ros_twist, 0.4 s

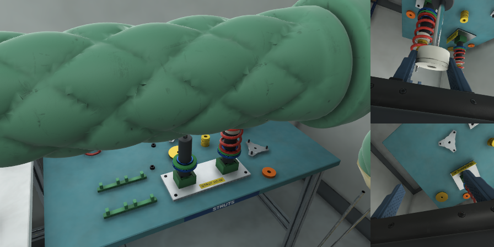R 627 -73 381, 0 0 -100, 25 97 0, 106. L 542 373 337, 18 -69 -70, 97 26 0, 53. Camera -136 605 744, 79 -27 -55, -31 -95 2

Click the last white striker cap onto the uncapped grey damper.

right_twist: {linear: {x: 0.000, y: 0.000, z: 0.000}, angular: {x: 0.00, y: 0.00, z: 0.00}}
right_gripper: {position: 0.106}
left_twist: {linear: {x: 0.001, y: 0.002, z: -0.023}, angular: {x: 0.00, y: 0.00, z: 0.00}}
left_gripper: {position: 0.043}
